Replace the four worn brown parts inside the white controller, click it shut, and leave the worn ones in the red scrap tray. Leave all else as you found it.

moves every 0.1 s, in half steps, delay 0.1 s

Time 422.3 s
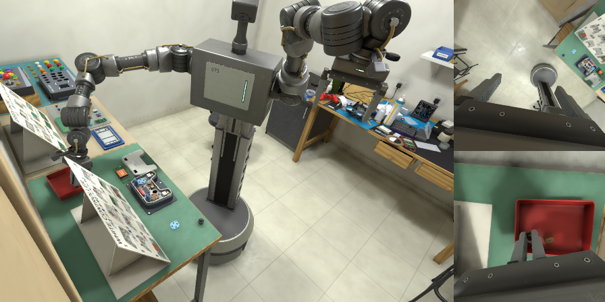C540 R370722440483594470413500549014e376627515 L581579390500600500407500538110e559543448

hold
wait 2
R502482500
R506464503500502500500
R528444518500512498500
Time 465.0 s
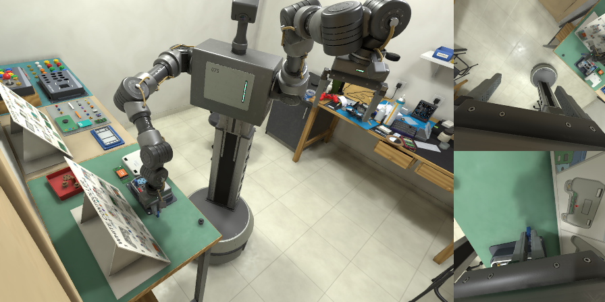C540 R459723414500600500424500434008e433621459 L581579390500600500407500538110e559543448

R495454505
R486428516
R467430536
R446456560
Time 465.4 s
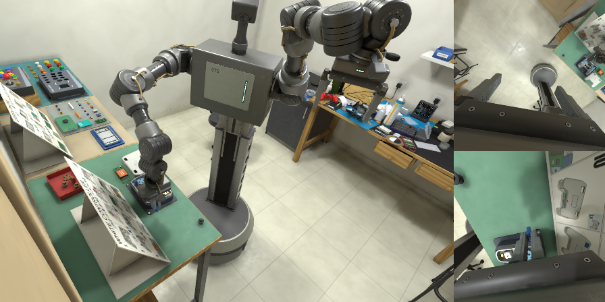C540 R457712416500600499424500434008e427613462 L581579390500600500407500538110e559543448

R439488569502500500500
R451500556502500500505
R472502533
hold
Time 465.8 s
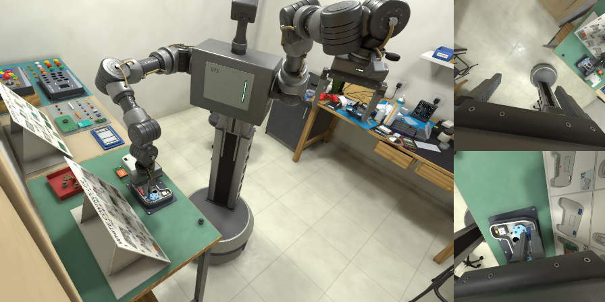C540 R447711427500600500424500434008e414610468 L580578390500600500407500538110e559543448

hold
R502500500
hold
hold
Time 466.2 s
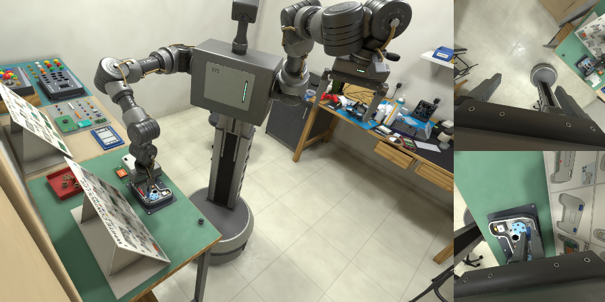C540 R447711427500600500425500434008e414610468 L581579390500600500407500538110e559543448

hold
hold
hold
R502510500
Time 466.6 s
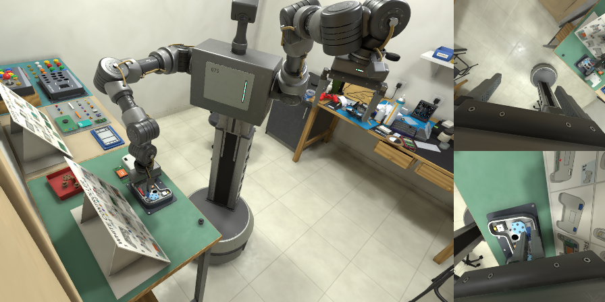C540 R447711427500600500424500434008e414610468 L581579390500600500407500538110e559543448

R500520500
R500526500
R500526498
R500524500
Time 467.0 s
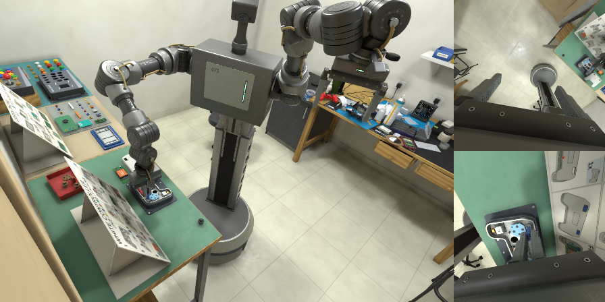C540 R447715427500600500425500434008e415613468 L581579390500600500407500538110e559543448

R500520502
R500510500
hold
hold
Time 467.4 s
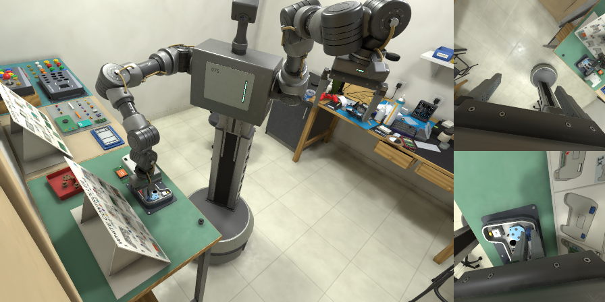C540 R447718427500600500424500434008e415615467 L581579390500600500407500538110e559543448

hold
R500502500500498500510
R500502500500498500507
hold
R500500500
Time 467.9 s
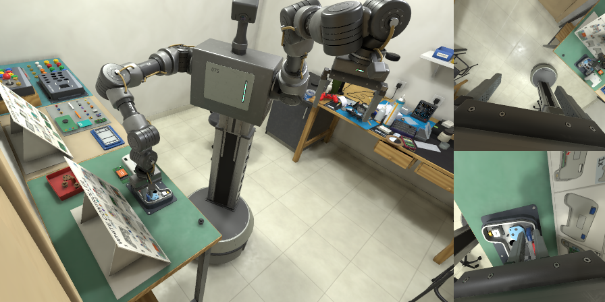C540 R447718427500600500425500434015e415615467 L581579390500600500407500538110e559543448

hold
hold
R500486500
R502470500500502500500
R511450495498504500500
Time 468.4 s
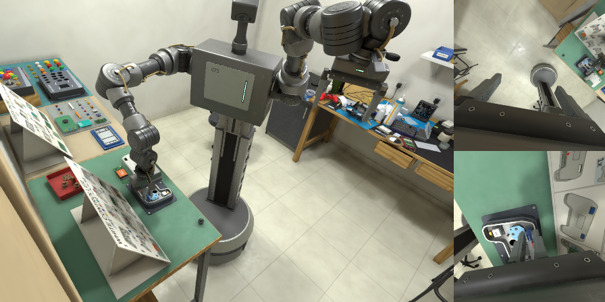C540 R447715427500600500425500434015e415613468 L581579390500600500407500538110e559543448

R527444491494510499500e508460499
R561462479488518497500e524476489
R590486469484528496500
R610506461482532496500
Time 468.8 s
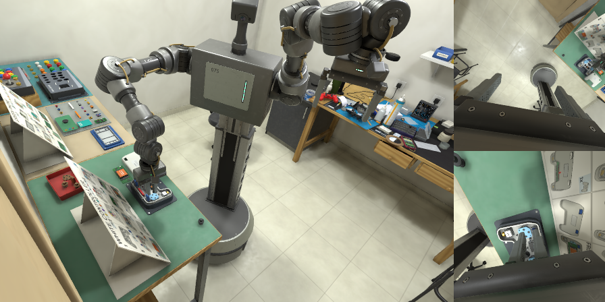C540 R457708424501600494418497443015e419609466 L581578390500600500407500538110e559543448

R612508459481534494500
R614510459481534494500
R614508461481536492500
R612508461481534490500
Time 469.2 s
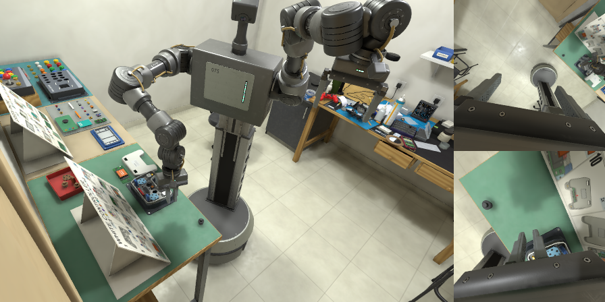C540 R478710416502598481407495463015e432615459 L581579390500600500407500538110e559543448

R610508461481534490500
R603514462481532490500
R595522467483528490500
R567526478487520492500
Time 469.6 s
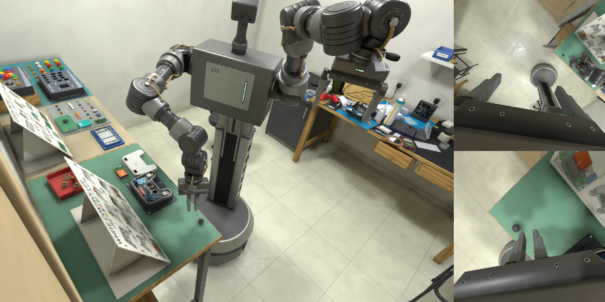C540 R498713409503595469401498484015e447621455 L581579390500600500407500538110e559543448

R538526488493510495500
R513518495496504498500
hold
hold
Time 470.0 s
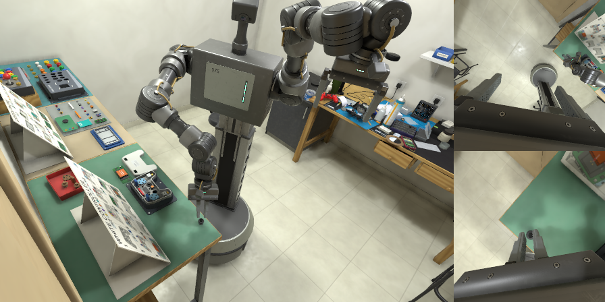C540 R503716407504594466401500489015e451625455 L581579390500600500407500538110e559543448

hold
hold
hold
R500500500
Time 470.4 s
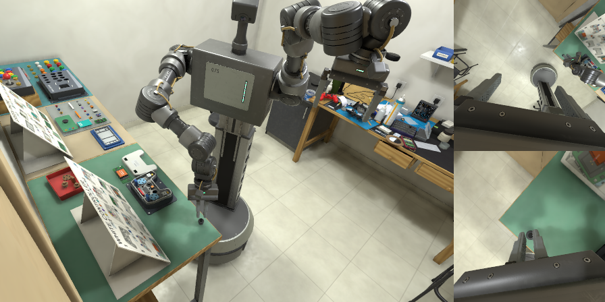C540 R503716407504594466401500489015e451625455 L581579390500600500407500538110e559543448

hold
hold
hold
R500500500500500500506
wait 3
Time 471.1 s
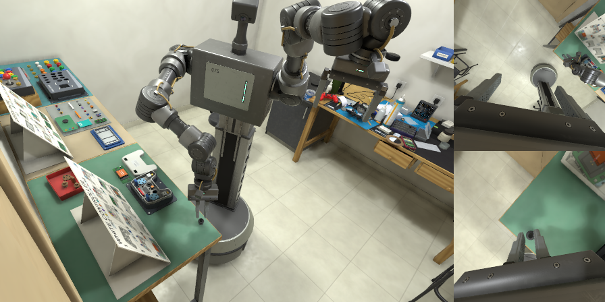C540 R503716407504594466401500489021e451625455 L581579390500600500407500538110e559543448

R500502502
R502516502
R502530502
R502536500
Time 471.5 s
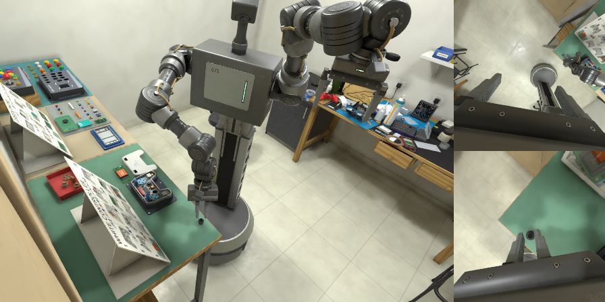C540 R504719407504594466401500489021e451627455 L581579390500600500407500538110e559543448

R500530500
R498518500
R500508502
hold
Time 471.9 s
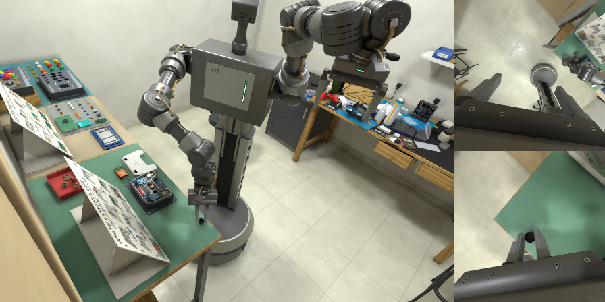C540 R503723407504594466401500489021e452630455 L581579390500600500407500538110e559543448

hold
R500500500500500500487
hold
hold
hold
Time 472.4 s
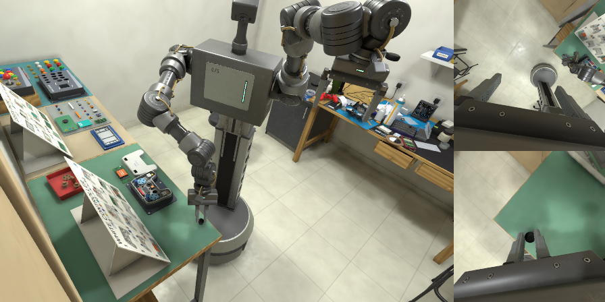C540 R503723407504594466401500489011e452630455 L581579390500600500407500538110e559543448

hold
hold
R500492500e502490498
R500482500e498478498
R491464505500502500500
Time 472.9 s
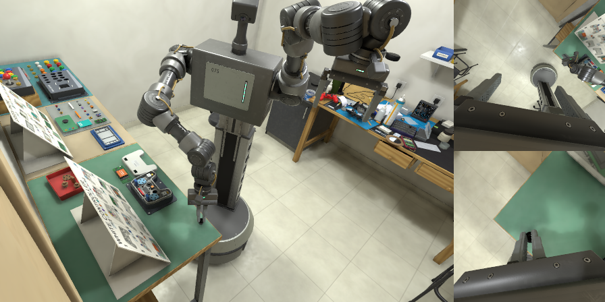C540 R503722407504594466401500489010e452629455 L581579390500600500407500538110e559543448

R476446515500504500500
R450440528500510500500
R426452543502514500500
R407472555502518500500
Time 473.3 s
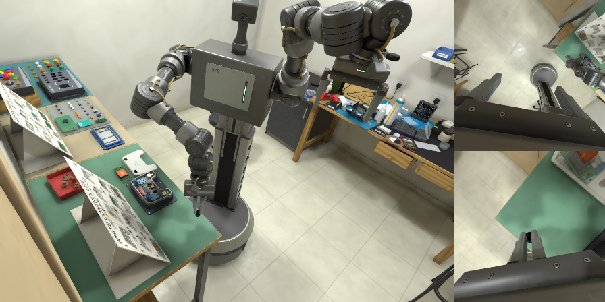C540 R496712412502594466400500495010e443621456 L581579390500600500407500538110e559543448

R398486558502518500500
R398496560500520500500
R398500560502520500500
R400502560502520500500e419490540
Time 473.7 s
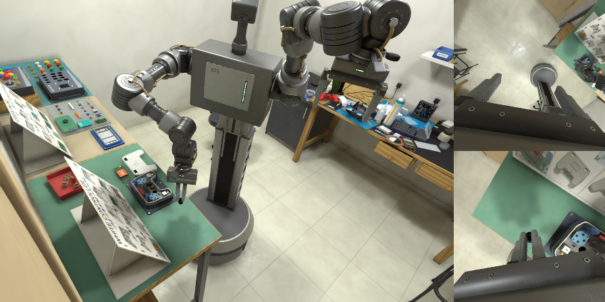C540 R474710425497594466400500509010e425619462 L581579390500600500407500538110e559543448

R398500560500520500500
R404500559500518500500
R411500554500516502500
R428502544500514502500
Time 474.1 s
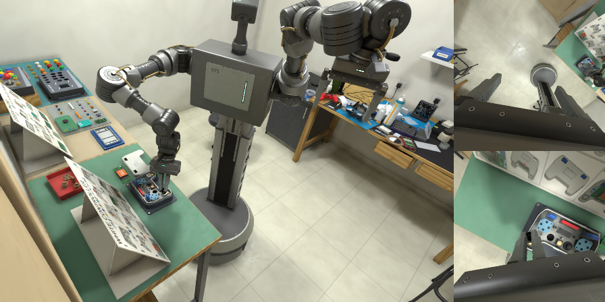C540 R458710434494594466402500519010e410618471 L581579390500600500407500538110e559543448

R450500530500510500500
R474500517
hold
hold
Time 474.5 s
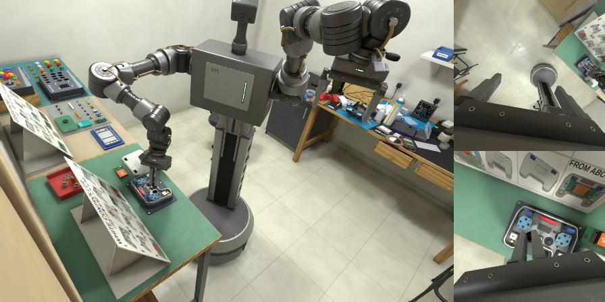C540 R451710439492594467403501524010e404618475 L581579390500600500407500538110e559543448

hold
hold
hold
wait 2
R500518500
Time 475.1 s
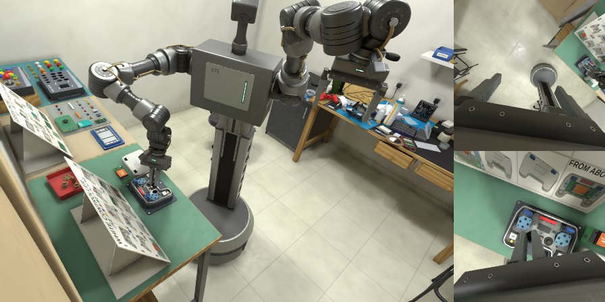C540 R451710439492594467403500524010e404618475 L581579390500600500407500538110e559543448

R500534500
R498544500
R498538500
R498534500
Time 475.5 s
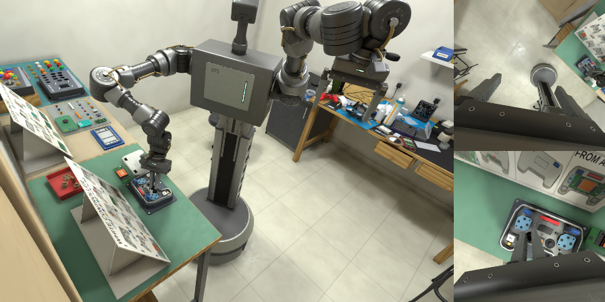C540 R451717438492594467403500523010e404624475 L581579390500600500407500538110e559543448

R502526502
R502516500
hold
hold
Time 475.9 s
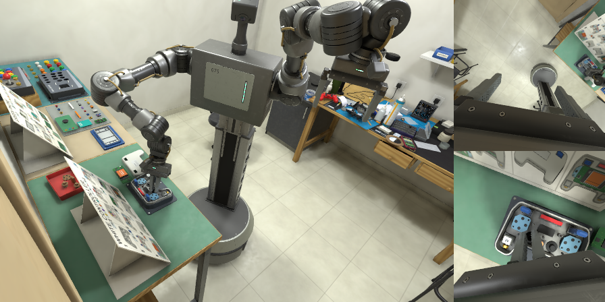C540 R451721438492594467403500524010e404627476 L581579390500600500407500538110e559543448

hold
R500500502500500500504
hold
hold
R500500500
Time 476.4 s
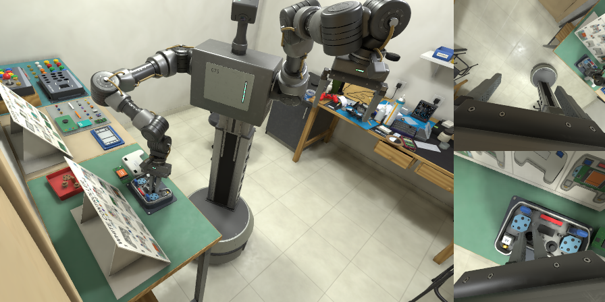C540 R451721438492594467403500524014e404627476 L581579390500600500407500538110e559543448

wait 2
R500486500e506482497
R498472502
R489458509504494502500
R475456521507486505500
R457468535511476505500
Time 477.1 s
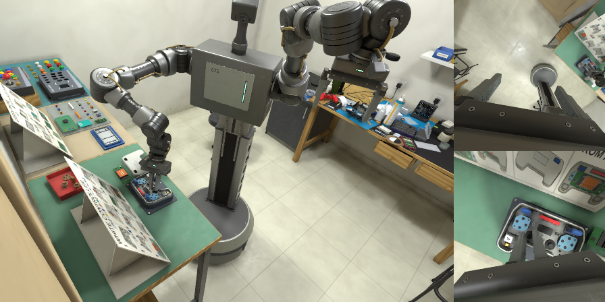C540 R450716440492594468402499521014e403620476 L581579390500600500407500538110e559543448

R442486545513470506500
R433498552515464506500
R431502554515462506500
R433502554515462506500
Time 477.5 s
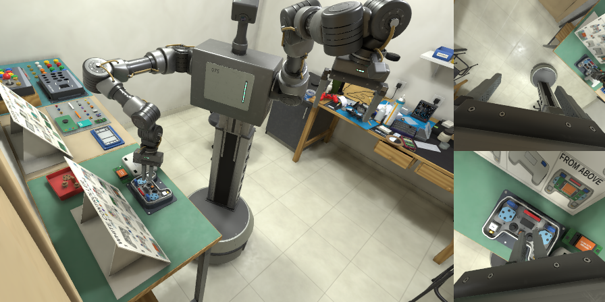C540 R439713448494597475400494501014e392617487 L581579390500600500407500538110e559543448

R433500554515462506500
R435500553515462506500e458484559
R435500553516462504500
R435500553516462502500
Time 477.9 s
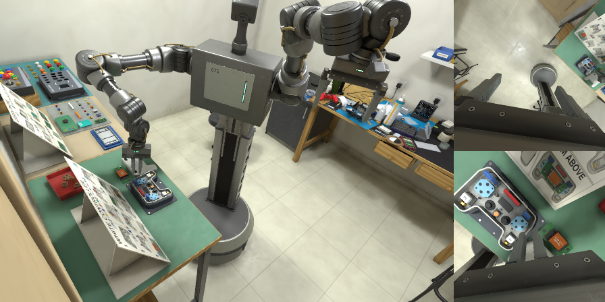C540 R427713458496599483404492475014e383615499 L581579390500600500407500538110e559543448

R433500554516462502500
R433504554516462502500
R433506554514462500500
R435516551514464498500
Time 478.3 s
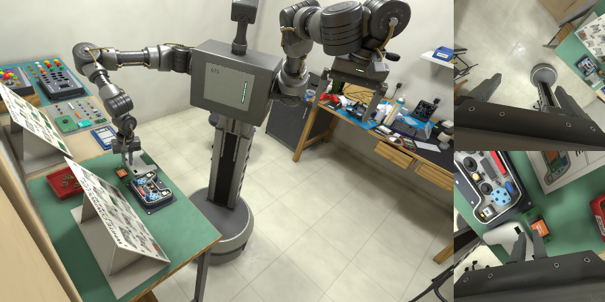C540 R414713469498600493413495451014e377614512 L581579390500600500407500538110e559543448

R442528547512466497500
R460538533508476499500e491512523
R478536517504486500500e497512506
R491524507
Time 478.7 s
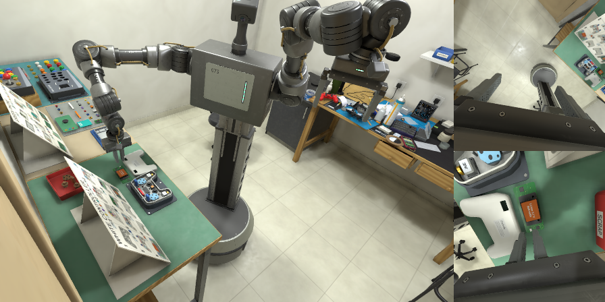C540 R404719477500600499424500435014e374616518 L581578390500600500407500538110e559543448

hold
hold
R500498500500500500500
hold
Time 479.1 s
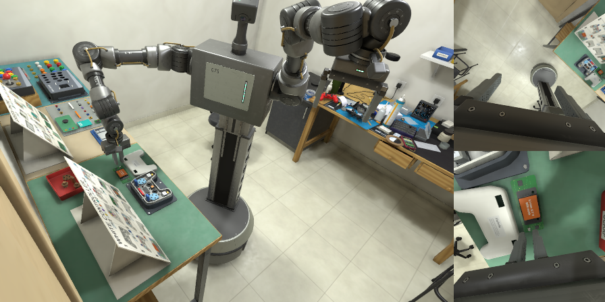C540 R404721477500600500425500434014e374617518 L581579390500600500407500538110e559543448

hold
hold
hold
hold
hold
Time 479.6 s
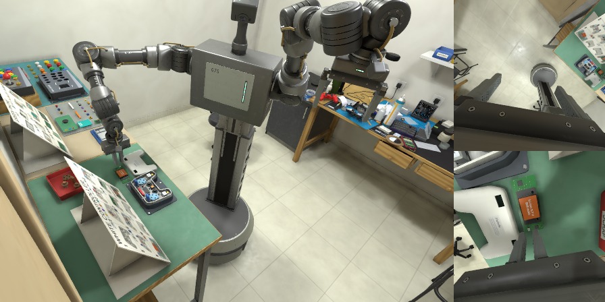C540 R404721477500600500425500434014e374617518 L581579390500600500407500538110e559543448

R500500500500500500495
hold
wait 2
R502502500
R502516500
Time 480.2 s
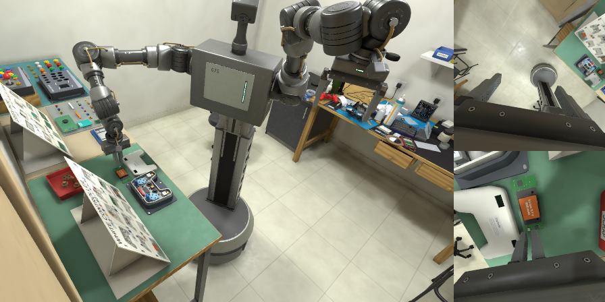C540 R404721477500600500425500434009e374617518 L581579390500600500407500538110e559543448

R502532502
R502538502
R500532500
R500518500
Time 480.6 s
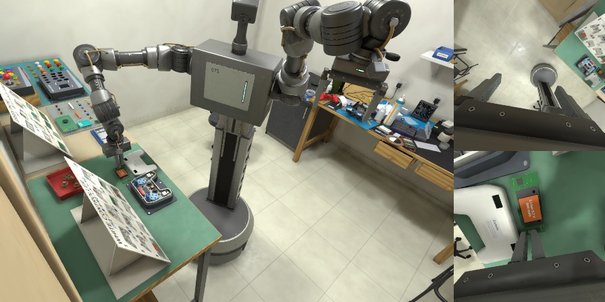C540 R404726477500600500425500434009e375621517 L581579390500600500407500538110e559543448

hold
hold
hold
hold
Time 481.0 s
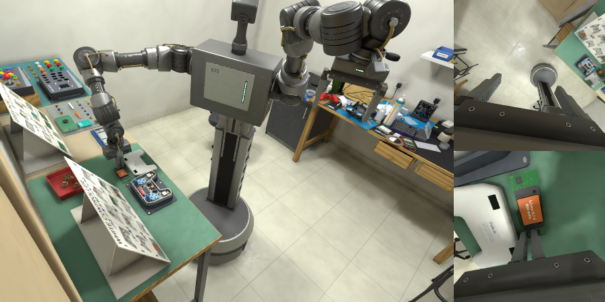C540 R404728477500600500425500434009e375622517 L581579390500600500407500538110e559543448

R500500498500502500491
hold
R500500500
hold
